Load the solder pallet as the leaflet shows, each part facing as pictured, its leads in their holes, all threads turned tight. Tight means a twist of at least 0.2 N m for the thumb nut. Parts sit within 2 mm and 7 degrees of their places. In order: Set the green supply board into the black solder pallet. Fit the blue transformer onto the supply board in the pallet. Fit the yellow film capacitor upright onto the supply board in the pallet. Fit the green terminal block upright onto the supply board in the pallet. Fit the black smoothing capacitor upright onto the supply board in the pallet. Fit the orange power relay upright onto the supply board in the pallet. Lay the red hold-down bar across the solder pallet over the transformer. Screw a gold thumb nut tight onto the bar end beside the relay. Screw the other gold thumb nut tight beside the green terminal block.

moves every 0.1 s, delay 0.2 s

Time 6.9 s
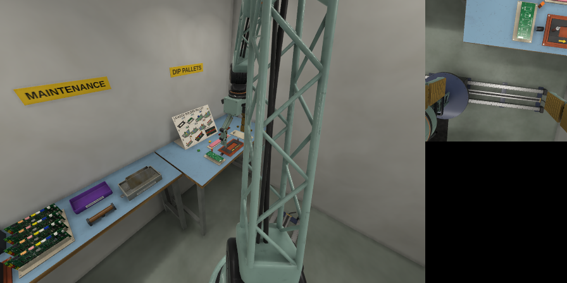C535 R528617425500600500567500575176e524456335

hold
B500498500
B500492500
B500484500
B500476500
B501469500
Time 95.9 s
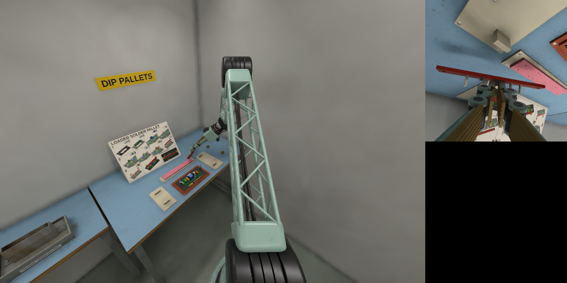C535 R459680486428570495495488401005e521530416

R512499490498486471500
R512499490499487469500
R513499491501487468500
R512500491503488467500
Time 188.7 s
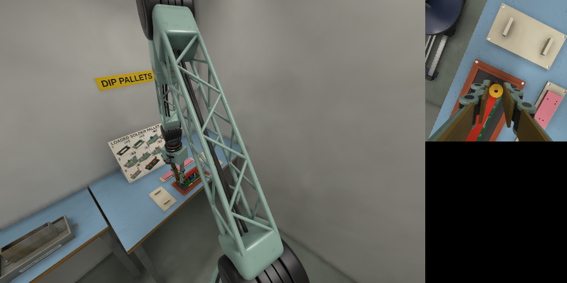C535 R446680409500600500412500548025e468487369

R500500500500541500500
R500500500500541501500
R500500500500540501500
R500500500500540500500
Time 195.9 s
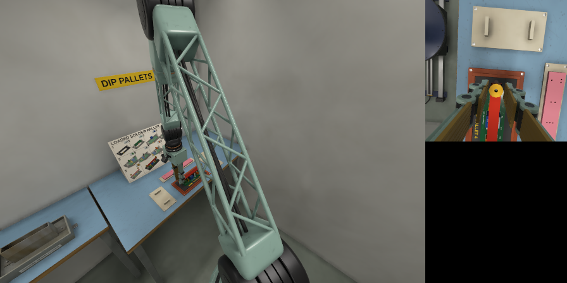C535 R446681409499600500424500565031e468487369

R500500500500464500500
R500500500500480500500
hold
hold
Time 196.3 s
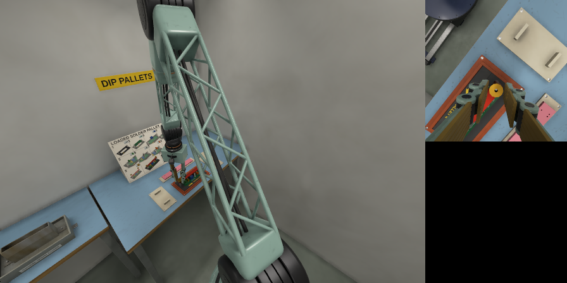C535 R446680409499600500401500512031e468487369

hold
R500500500500502500489
R500500500500506500500
R500500500500519500500
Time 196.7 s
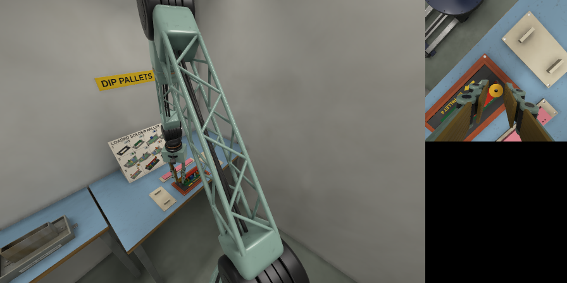C535 R446681409500600500400500507031e468487369

R500500500500533500500
R500500500500540500500
R500500500500542500494
R500500500500542500500
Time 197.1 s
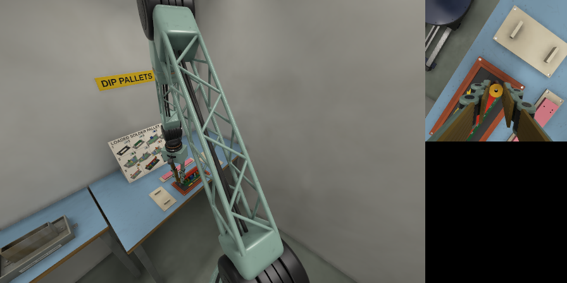C535 R446681409499600500406500533024e468487369

R500500500500541500500
R500500500500541500500
R500500500500541500500
R500500500500541500500
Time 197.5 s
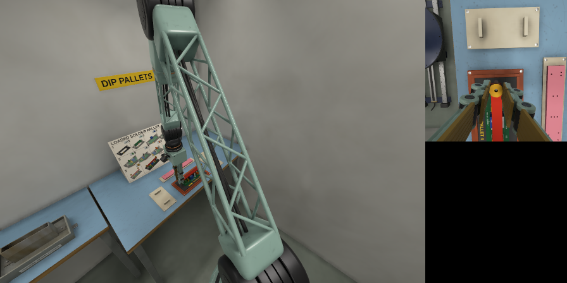C535 R446681409499600500443500582024e468487369

R500500500499541500500
R500500500499541500500
R500500500500541500500
R500500500500541500500
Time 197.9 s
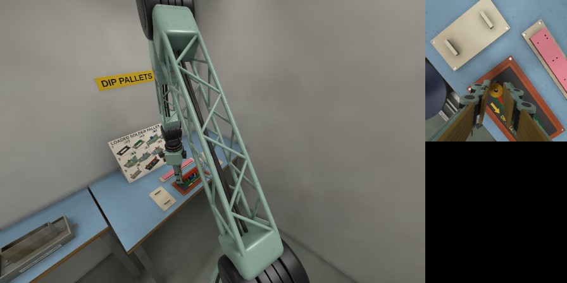C535 R446681409500600500501500600024e468487369

R500500500500541500500
R500500500500541500500
R500500500500541500500
R500500500500541500500
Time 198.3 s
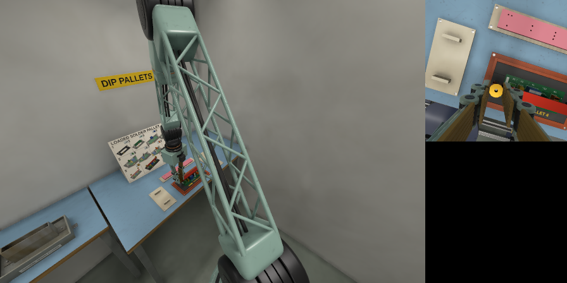C535 R446681409500600500559500581024e468487369

R500500500499541500500
R500500500499541500500
R500500500500541500500
R500500500500541500500
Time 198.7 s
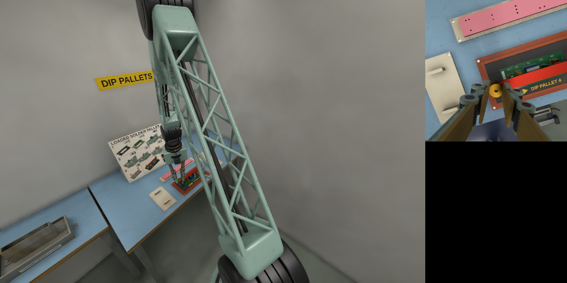C535 R446681409500600500595500532024e468487369

R500500499500542501500
R500500500500537501500
R500500500500522500500
hold
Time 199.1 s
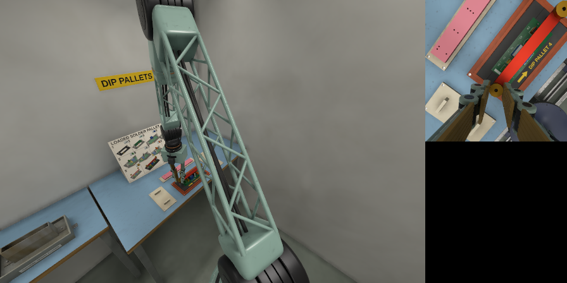C535 R446681409500600500596500473026e468487369

R500500500500501500491
R500500500500501500500
hold
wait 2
R501500500500515500500
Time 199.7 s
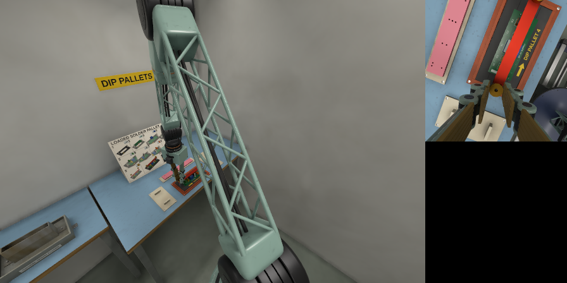C535 R446681409500600500589500455026e468487369

R500500500500527500500
R500500500500521500500
hold
R500500500500501500500
